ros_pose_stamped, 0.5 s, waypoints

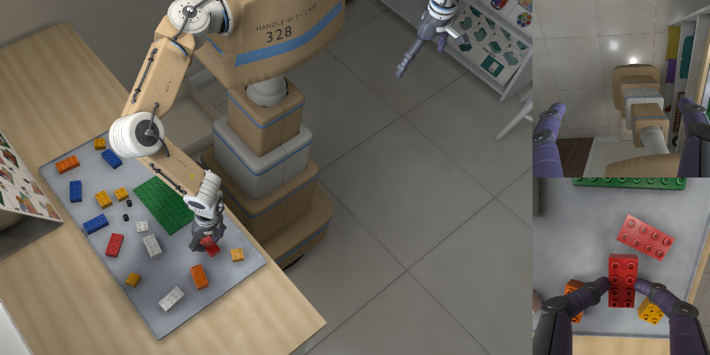R 292 -430 51, 0 0 -100, -2 100 0, 25, tips 0 -20 146, 0 22 146. L 384 142 497, 0 0 -100, 0 -100 0, 126, tips 0 75 146, 0 -74 147. Base. Camera 878 -799 1458, -39 38 -84, 62 78 6
right_pose: {position: {x: 0.2920, y: -0.4295, z: 0.0508}, orientation: {x: 0.012, y: -1.000, z: -0.001, w: 0.000}}
right_gripper: {position: 0.0252}
right_thumb: {thumb_x: 0.0000, thumb_y: -0.0201, thumb_z: 0.1457}
right_index: {index_x: 0.0000, index_y: 0.0218, index_z: 0.1462}
left_pose: {position: {x: 0.3839, y: 0.1425, z: 0.4967}, orientation: {x: -1.000, y: 0.000, z: 0.001, w: 0.001}}
left_gripper: {position: 0.1261}
left_thumb: {thumb_x: 0.0000, thumb_y: 0.0746, thumb_z: 0.1460}
left_index: {index_x: 0.0000, index_y: -0.0740, index_z: 0.1465}
base: {forward: 0.0000, left: 0.0000, turn_left: 0.000}

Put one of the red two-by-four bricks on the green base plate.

right_pose: {position: {x: 0.1819, y: -0.4103, z: 0.0757}, orientation: {x: 0.012, y: -1.000, z: -0.001, w: 0.002}}
right_gripper: {position: 0.0095}
right_thumb: {thumb_x: 0.0000, thumb_y: 0.0106, thumb_z: 0.1295}
right_index: {index_x: 0.0000, index_y: -0.0216, index_z: 0.1206}
left_pose: {position: {x: 0.3832, y: 0.1425, z: 0.4969}, orientation: {x: -1.000, y: 0.000, z: 0.000, w: 0.000}}
